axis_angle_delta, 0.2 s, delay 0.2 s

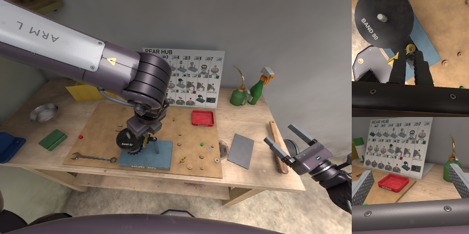R 414 -334 214, 86 51 0, 51 -86 0, 110. L 393 127 211, 17 23 -96, 79 -62 0, 11. Base. Camera 130 4 623, 63 5 -78, 8 -100 0

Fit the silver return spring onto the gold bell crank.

right position: 0.0 0.0 0.0
left position: 0.5 0.5 -0.7; gripper: 0.8
base: 0.0 0.0 0.0
